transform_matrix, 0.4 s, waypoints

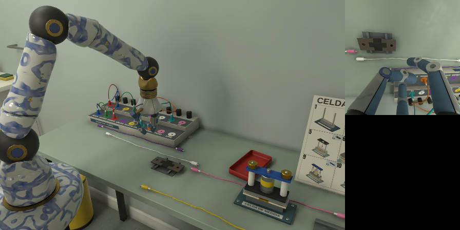R 468 -142 135, 5 10 -99, 45 89 11, 24, tips 0 22 119, 17 10 146, -17 9 147. Base. Camera -262 -752 626, 75 52 -41, 55 -83 -5
matrix: -0.892 0.449 0.048 0.468 0.452 0.886 0.102 -0.142 0.004 0.113 -0.994 0.135; gripper: 0.024; thumb: 0.000 0.022 0.119; index: 0.017 0.010 0.146; middle: -0.017 0.009 0.147
base: 0.000 0.000 0.000

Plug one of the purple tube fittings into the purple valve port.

matrix: -0.977 0.213 0.003 0.508 0.213 0.977 0.015 -0.223 0.000 0.015 -1.000 0.112; gripper: 0.025; middle: -0.017 0.009 0.146
